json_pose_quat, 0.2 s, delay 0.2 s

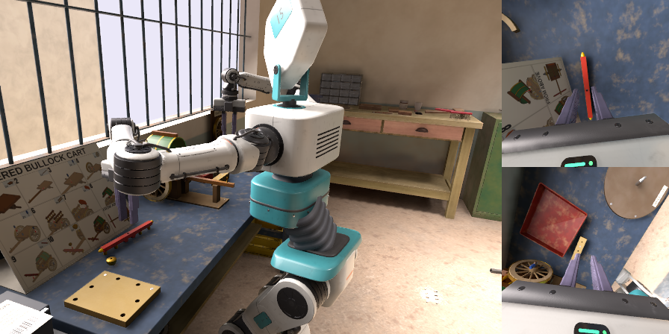R 450 -200 988, 0 0 -100, -87 -49 0, 26. L 361 389 871, 0 -1 -100, -99 -16 0, 31. Base. Camera -435 970 1334, 52 -80 -31, -83 -56 4
{"right": {"position": [0.450, -0.200, 0.988], "rotation": [0.003, -0.862, 0.506, 0.000], "gripper": 0.026}, "left": {"position": [0.361, 0.389, 0.871], "rotation": [0.001, 0.761, -0.649, 0.004], "gripper": 0.031}, "base": [0.000, 0.000, 0.000]}

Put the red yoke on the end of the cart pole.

{"left": {"position": [0.358, 0.397, 0.865], "rotation": [0.000, 0.747, -0.665, -0.002]}}
